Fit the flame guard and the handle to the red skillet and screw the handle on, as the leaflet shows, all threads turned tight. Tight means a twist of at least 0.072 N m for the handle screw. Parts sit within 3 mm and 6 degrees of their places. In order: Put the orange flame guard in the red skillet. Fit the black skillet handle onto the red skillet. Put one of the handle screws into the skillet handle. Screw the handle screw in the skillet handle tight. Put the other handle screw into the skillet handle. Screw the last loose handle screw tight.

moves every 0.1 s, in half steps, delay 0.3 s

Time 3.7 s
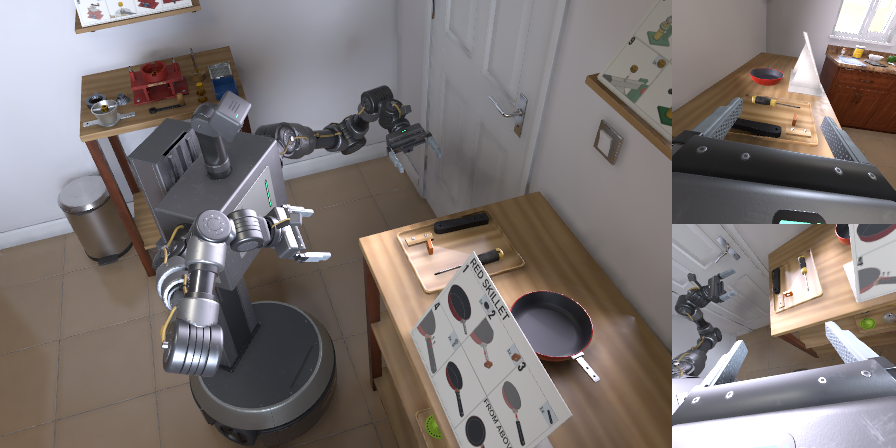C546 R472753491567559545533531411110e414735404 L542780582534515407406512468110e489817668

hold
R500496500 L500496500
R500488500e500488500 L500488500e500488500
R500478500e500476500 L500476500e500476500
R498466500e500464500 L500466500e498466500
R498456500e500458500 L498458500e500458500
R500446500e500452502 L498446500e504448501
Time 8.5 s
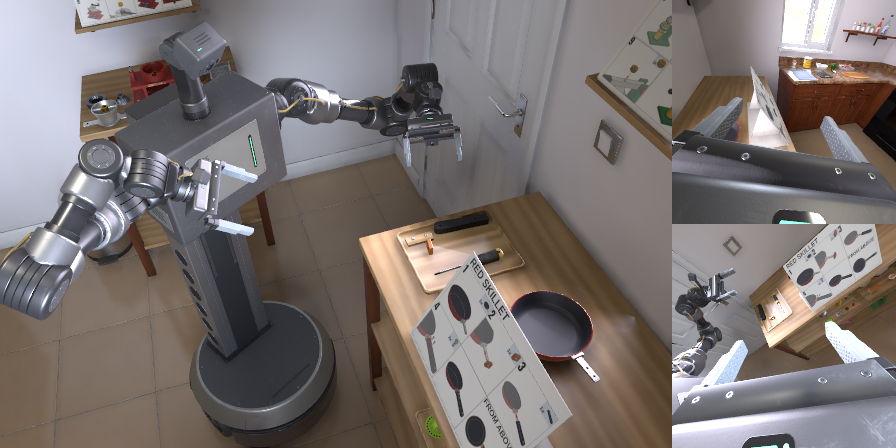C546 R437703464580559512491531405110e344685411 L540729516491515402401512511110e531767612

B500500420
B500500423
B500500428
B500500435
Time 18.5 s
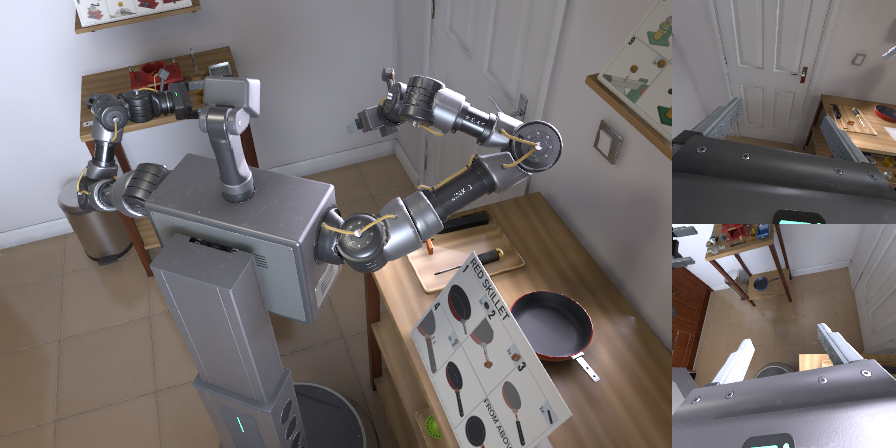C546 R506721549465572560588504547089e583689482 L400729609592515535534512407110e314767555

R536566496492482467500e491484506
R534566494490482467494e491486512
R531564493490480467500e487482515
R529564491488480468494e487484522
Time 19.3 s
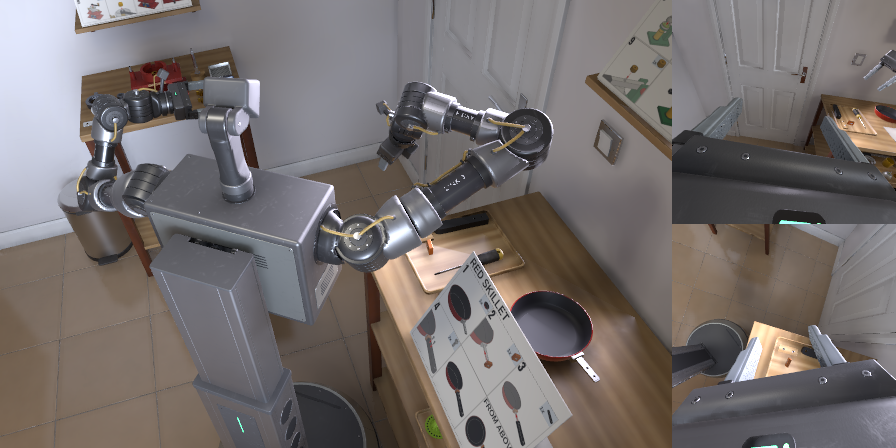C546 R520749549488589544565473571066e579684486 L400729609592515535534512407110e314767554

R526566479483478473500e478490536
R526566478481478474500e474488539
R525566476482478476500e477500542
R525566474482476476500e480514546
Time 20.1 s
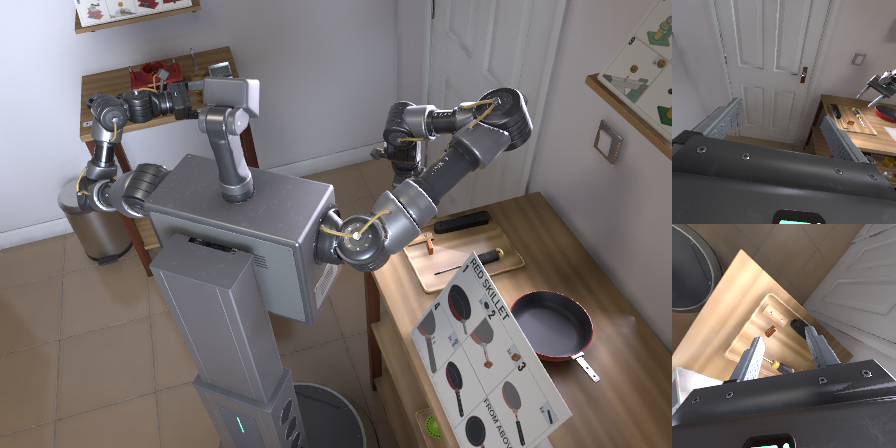C546 R531776541513596524527473592058e570684502 L400729609592515535534512407110e314767554

R535570490477474481500e484548545
R535570494477476483500e485552543
R532568497480478486500
R526564498485480489500
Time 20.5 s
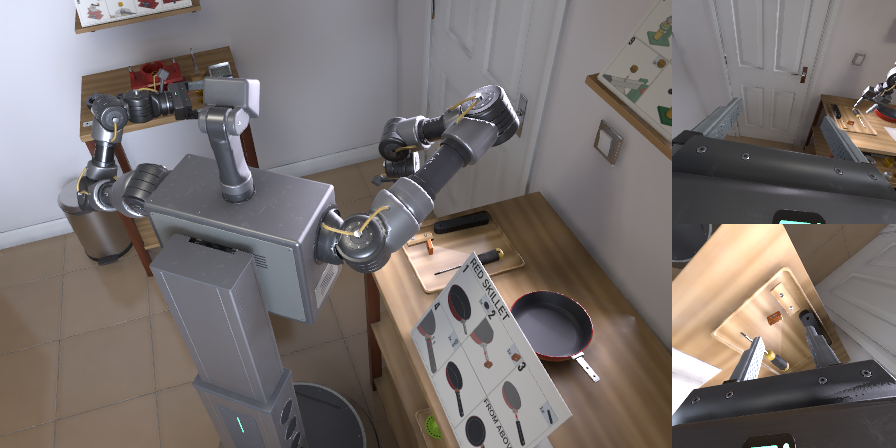C546 R537790537525596513506485599058e566691512 L400729609592515535534512407110e314767554

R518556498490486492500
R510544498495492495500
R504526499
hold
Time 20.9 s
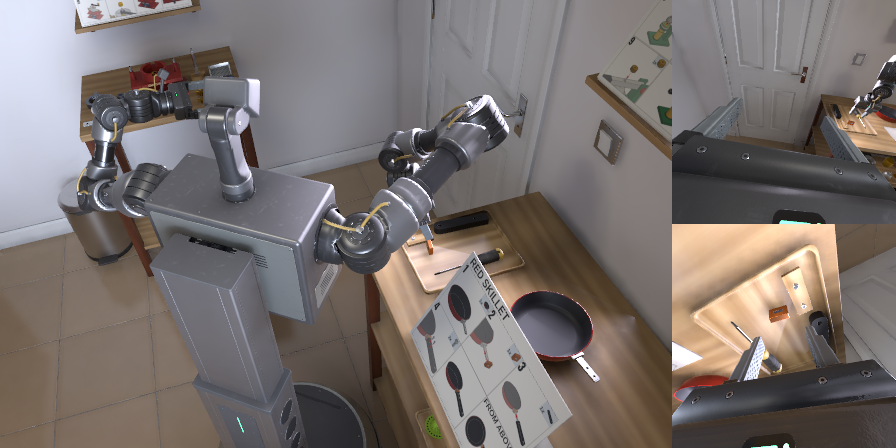C546 R544804537532594505491498600058e564701518 L400729609592515535534512407110e314767554

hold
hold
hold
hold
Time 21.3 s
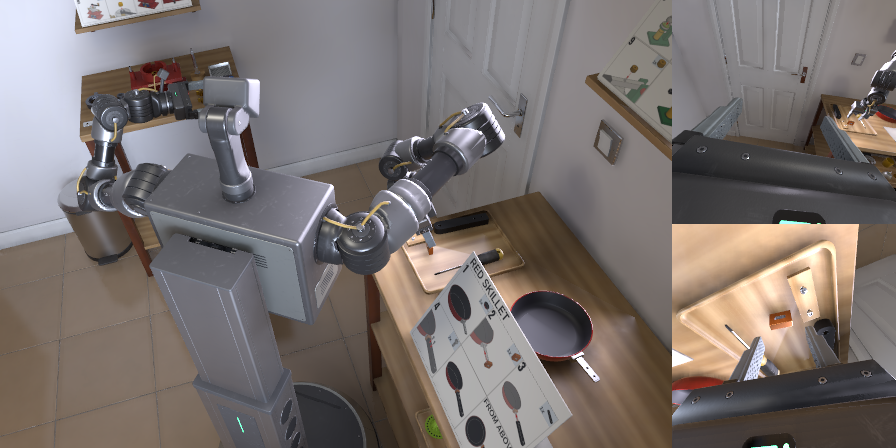C546 R544809537534594504488500599058e564704519 L400729609592515535534512407110e314767554

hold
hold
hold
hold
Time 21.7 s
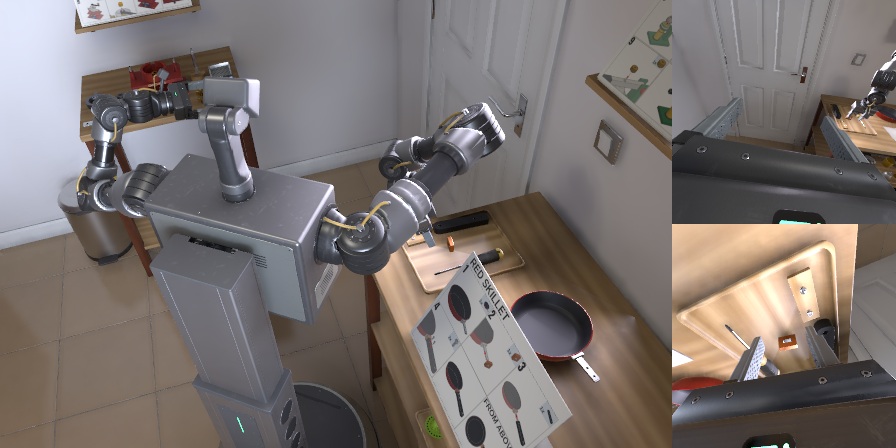C546 R544809537534594504488500599058e564704519 L400729609592515535534512407110e314767554

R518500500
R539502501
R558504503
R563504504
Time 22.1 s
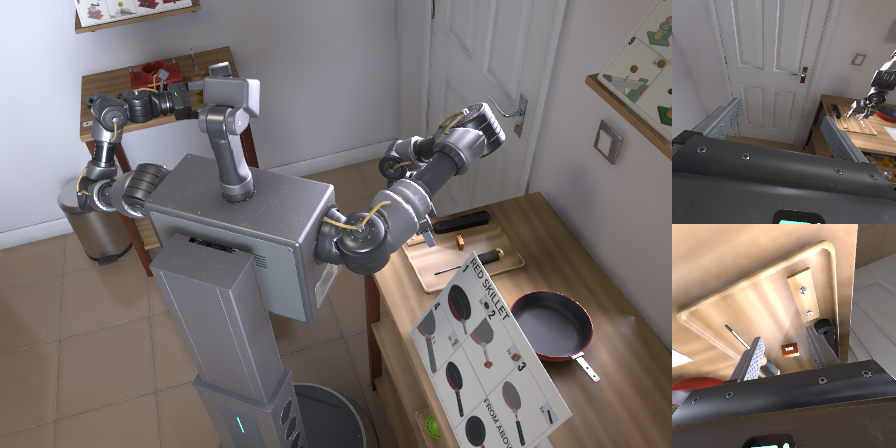C546 R544809537534594504488500599058e565704518 L400729609592515535534512407110e314767554

R558504503
R550502503500500498500
R529502501e511498485
R511500502e503494495
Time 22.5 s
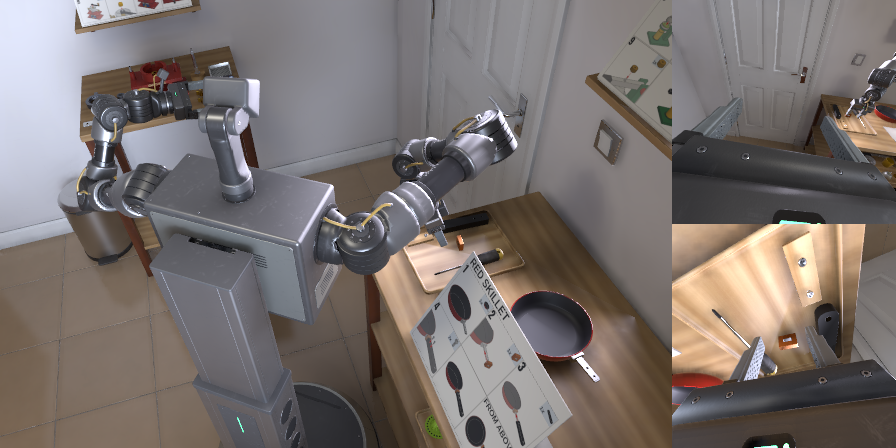C546 R556810537533594504489500599058e572705510 L400729609592515535534512407110e314767554

Re497496503
hold
hold
hold
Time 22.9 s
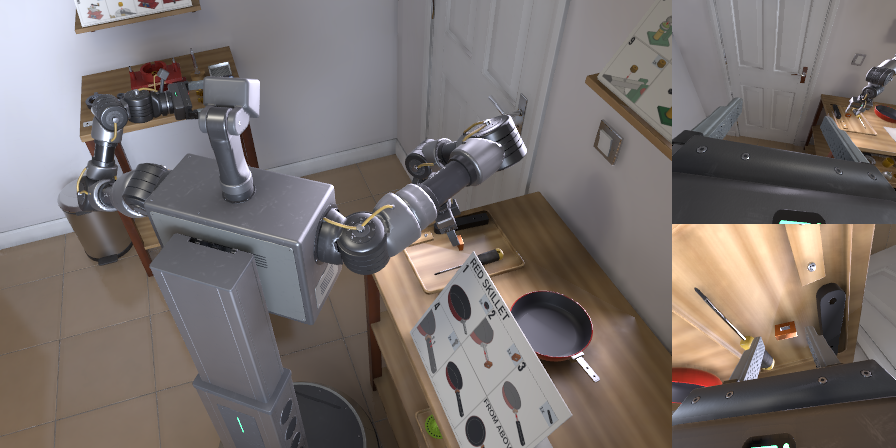C546 R561810538534594504488500599058e573705508 L400729609592515535534512407110e314767554

hold
R512500499
R525500500
R531500503e519510475
R530500503500498502500e522516470
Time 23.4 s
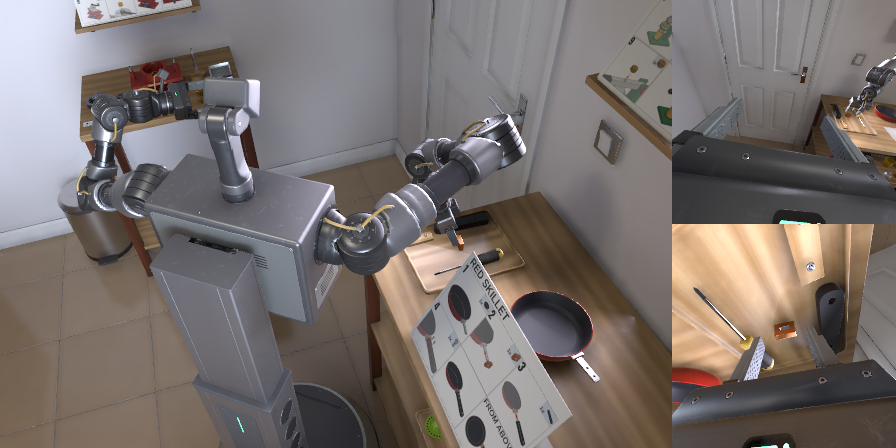C546 R562810538534594504488500599058e573705507 L400729609592515535534512407110e314767555

R519500502e517516477
R508500500500500500500
hold
hold
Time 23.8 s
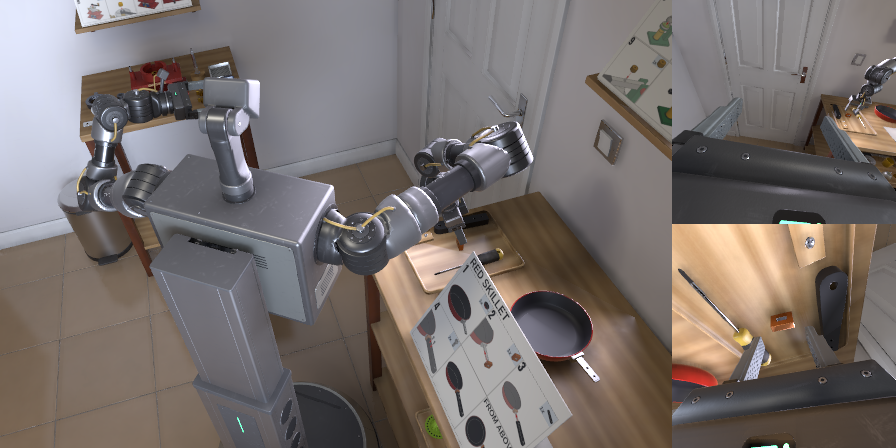C546 R567810538533594504488500599058e577707502 L400729609592515535534512407110e314767555

hold
hold
hold
R500506498500500500487
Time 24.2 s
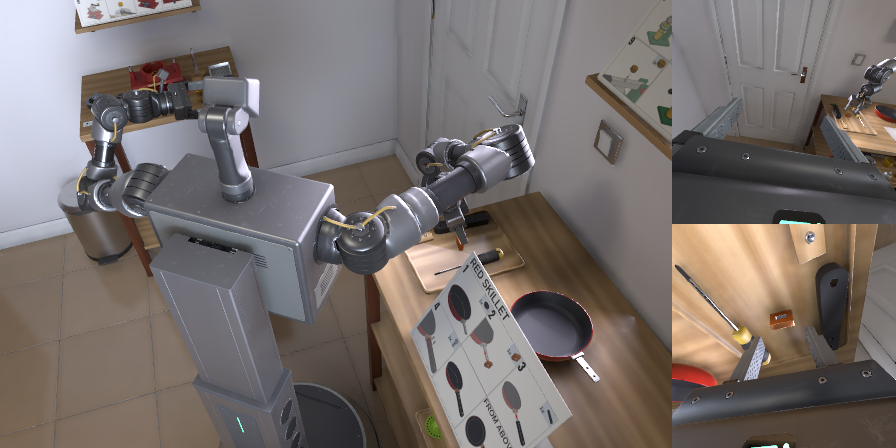C546 R567810539534594504488500599058e577707502 L400729609592515535534512407110e314767554

R500514500
R500524500
R500530500
R500534500
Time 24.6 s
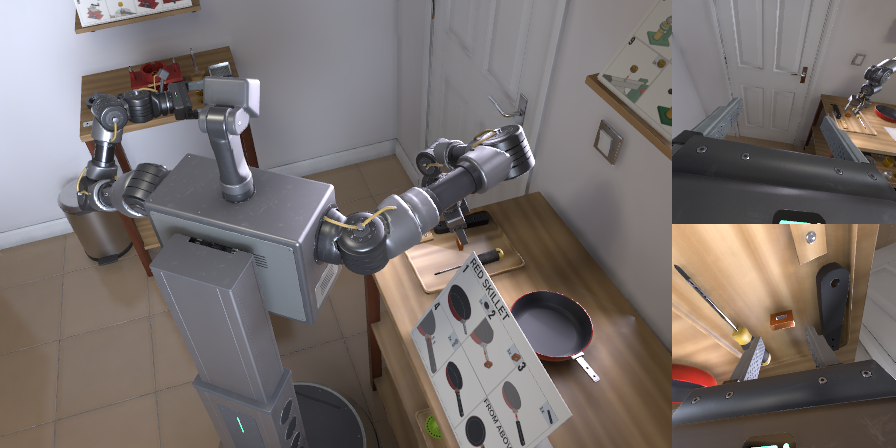C546 R567811538534594504488500599051e577708503 L400729609592515535534512407110e314767554

R500532500
hold
R500506500
hold
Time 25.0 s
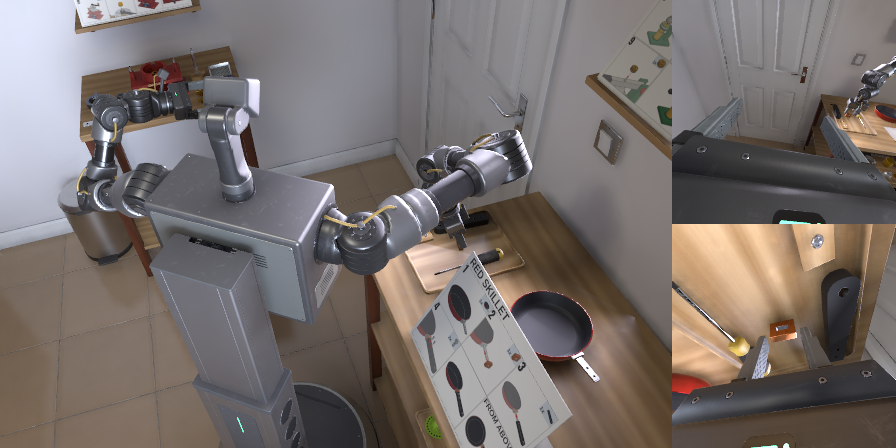C546 R567818539534594504488500599045e577713504 L400729609592515535534512407110e314767554

R500500500500500500460
R500500498500500500460
R500500500500500500460
R500500500500500500462
hold
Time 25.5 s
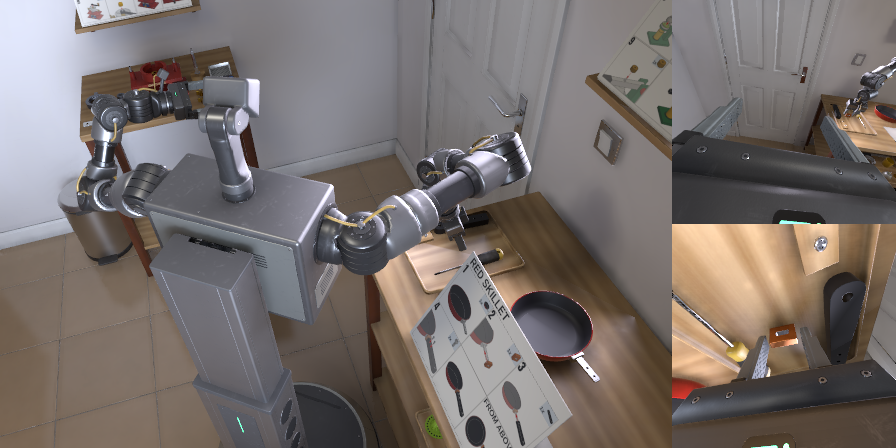C546 R567819539534594504488500599044e577714504 L400729609592515535534512407110e314767554

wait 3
Re503504495
Re508520490
Re514536480
Re513540478
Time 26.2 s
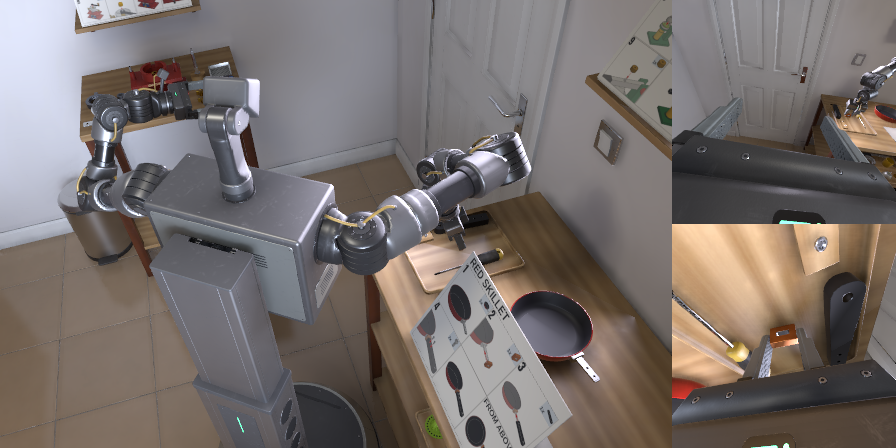C546 R567819539534594504488500599035e577714504 L400729609592515535534512407110e314767554

Re514536480
R500488500
R500474500e501480498 Le500496500
R503454493502502500500e504456491
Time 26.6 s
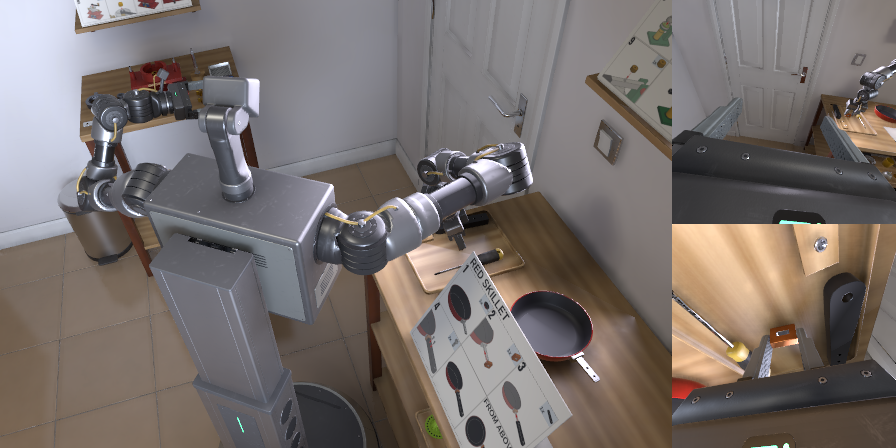C546 R567819539534594504488500599035e580721500 L400729609592515535534512407110e314767555

R508442482502504501500
R517442461505510505500
R529448442508514508500
R541462420511520510500
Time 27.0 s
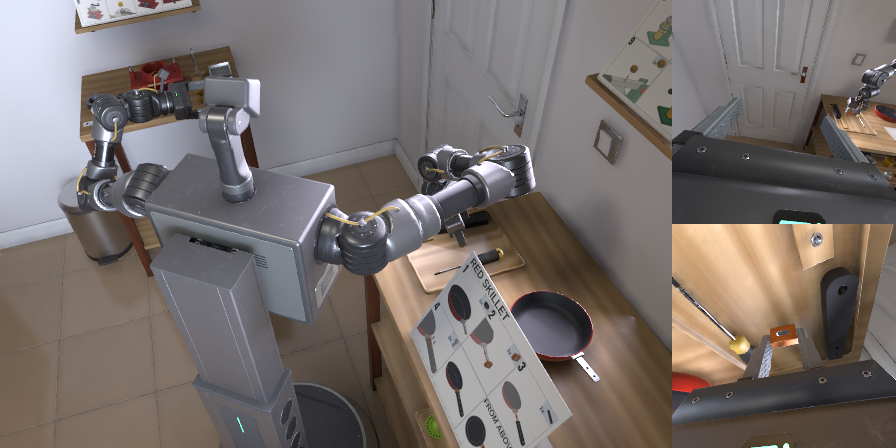C546 R568812538534594505489499599035e581715497 L400730609592515535534512407110e314767555

R546472409512524509500
R547480403512526507500
R548484400512526505500
R550488400512526505500
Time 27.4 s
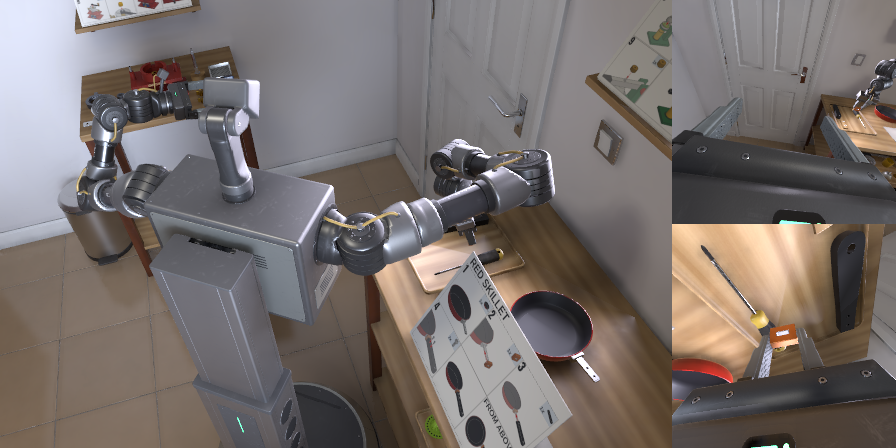C546 R574803525529595507500493600035e590711475 L400729609592515535533512406110e314767555

R550490398511528504500
R551490395508530500500
R550492398506530499500
R536496426504522499500
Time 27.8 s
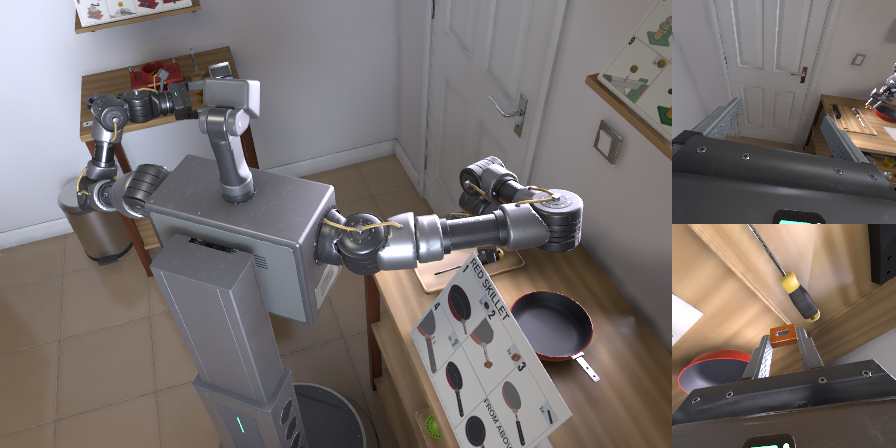C546 R585799505526596510519484597035e592716443 L400729609592515535533512406110e314767555

R517500461502512501500
R510500481500506500500
R509498488498504499500e495498489
R509498486498504499500e498498490
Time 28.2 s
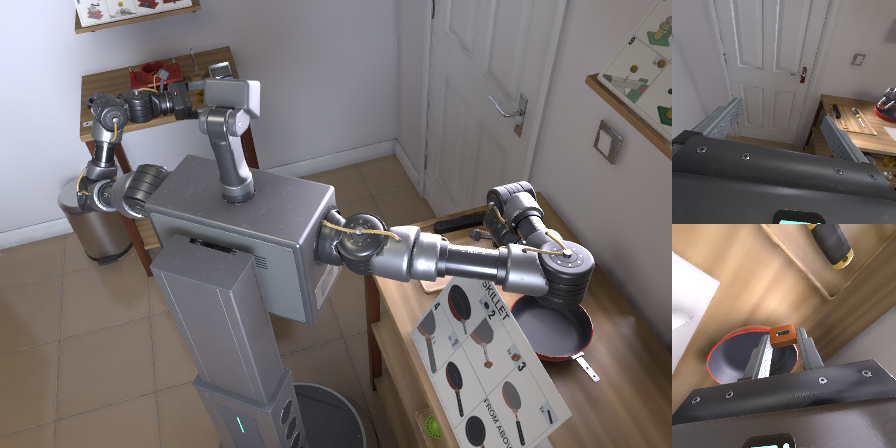C546 R594798487527596510536480591035e588721423 L400729609592515535533512407110e314767555

R508498484500504500500e497498488
R507500484500506500500e497500486
R507498486e497500488
R507498488500504500500e495490487 Le498500500
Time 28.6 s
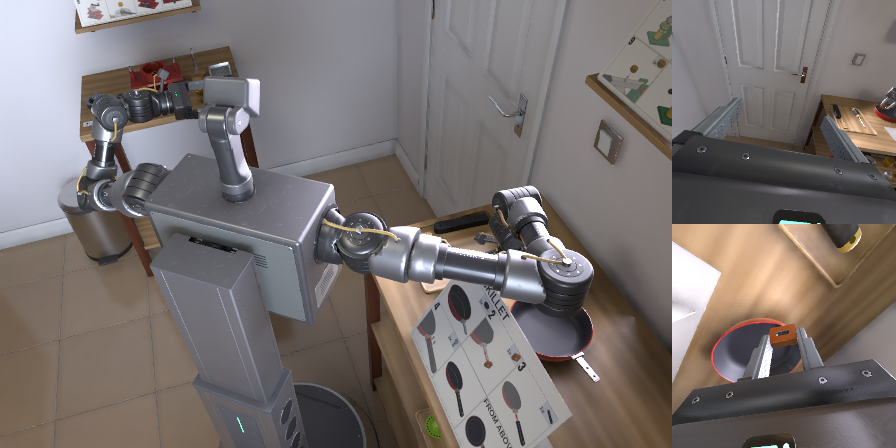C546 R595798484528596508539481590035e587721421 L400729609592515535534512407110e314767554

R507498486500504500500
R507500484500506500500
R507498484
R507498486502504500500
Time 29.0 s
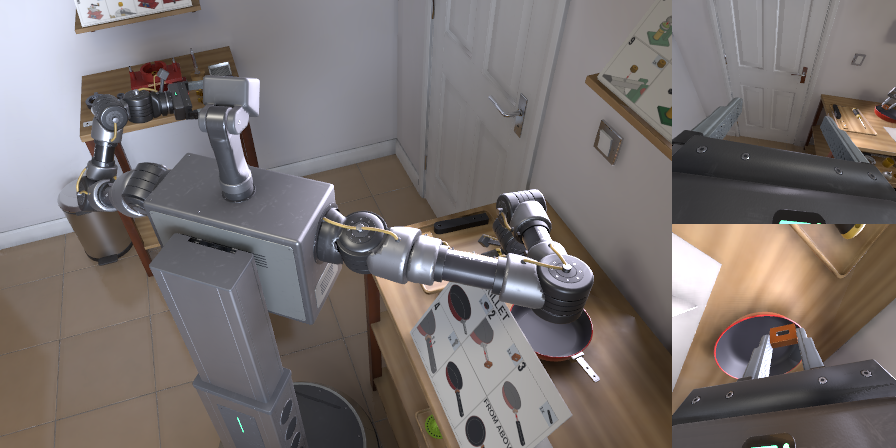C546 R597798481528596508541481589035e586720418 L400729609592515535534512407110e314767554

R507498486500504500500
R509500479500506500500
R525500451500516498500e483486463 Le498500500
R542500416498526499500e471472445
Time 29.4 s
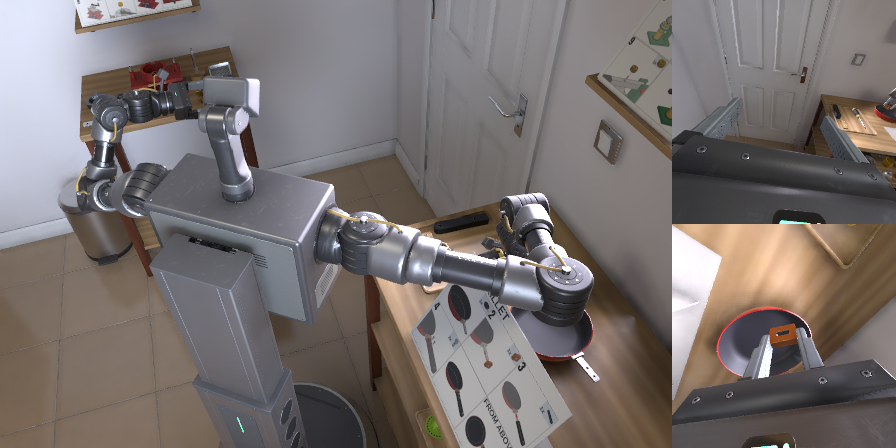C546 R598798478528596507545480587035e585719415 L400729609592515535534512407110e314767554

R551500393496532501500e466458442
R550502391494534501500e468448450
R553504393492534502500e477454471
R552504397490534502500e483468481
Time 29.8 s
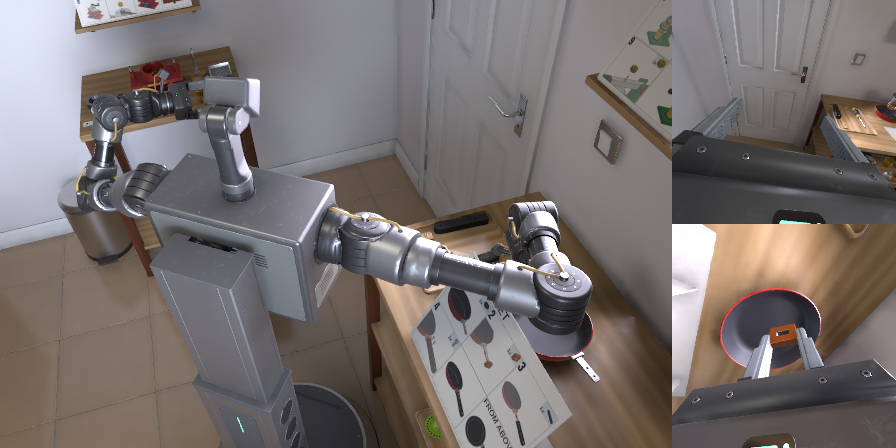C546 R605798466529596502556481581035e581714406 L400729609592515535534512406110e314767554

R552506397489536505500e490470492
R551510395487536505500
R550514398485534506500
R546518407485532506500
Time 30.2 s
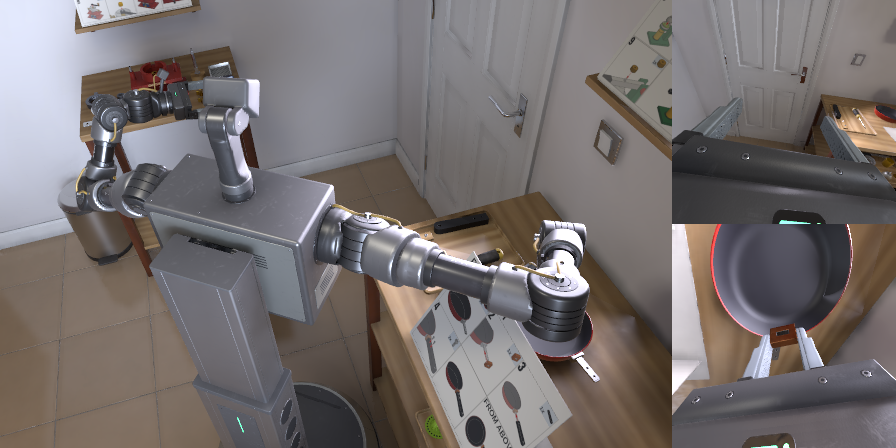C546 R616799445526596490574487566035e577706401 L400729609592515535534512407110e314767554

R539526423485528506500
R529530440487522505500
R518532465493514504500
R508528480496508501500
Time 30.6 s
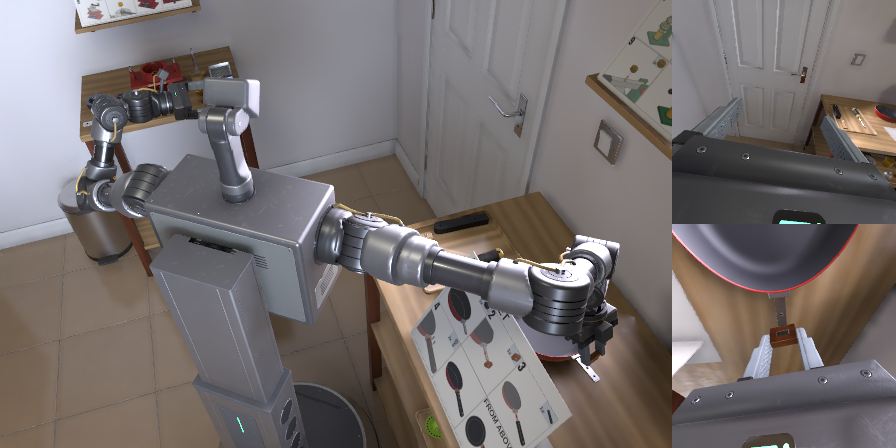C546 R626802425518595475588496547035e579707404 L400729609592515535534512407110e314767554

R503516493
hold
hold
hold
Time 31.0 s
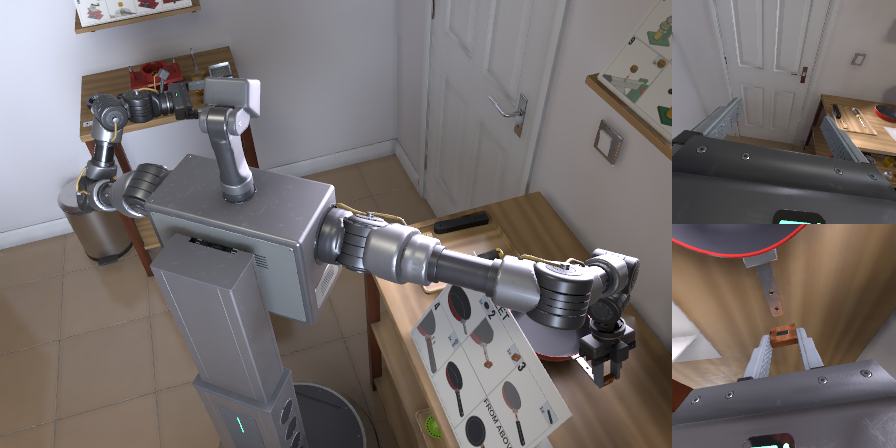C546 R630808418513594469592500539035e581710408 L400729609592515535534512407110e314767554

hold
hold
hold
R497512503
R495522503499500502500
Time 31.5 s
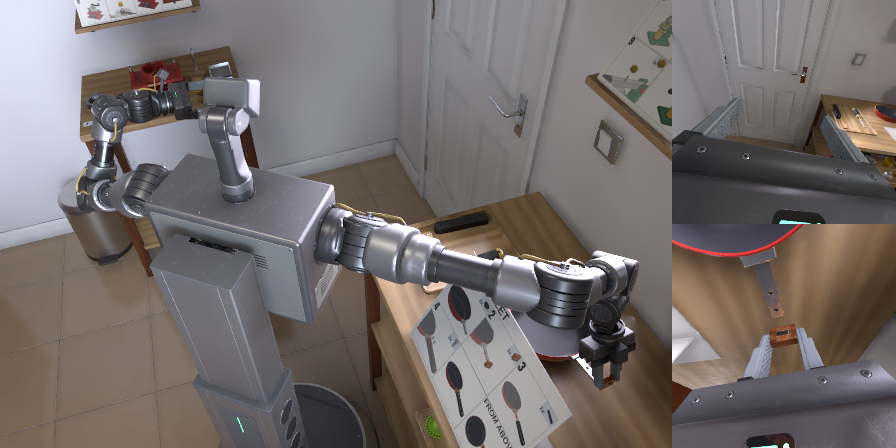C546 R630808418513594469592500539035e581710408 L400729609592515535534512407110e314767554

R495528505
R496526507
R497516505
hold
hold
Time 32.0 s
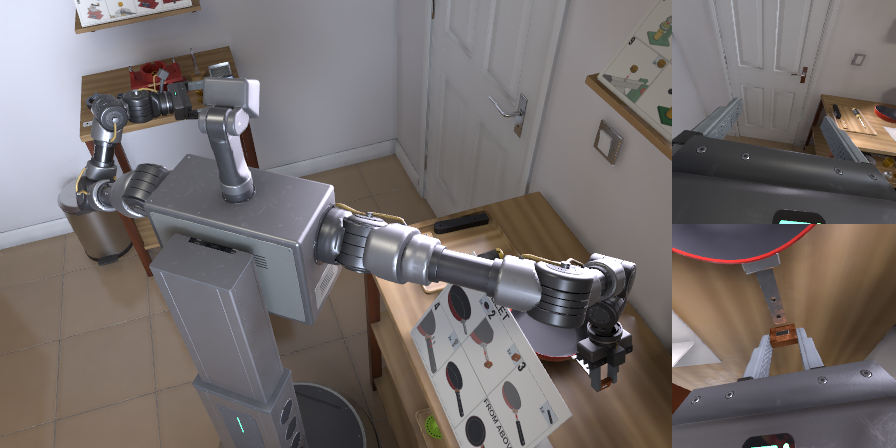C546 R629813419512594468592501539035e582712410 L400729609592515535534512407110e314767554

hold
R500500500
hold
hold
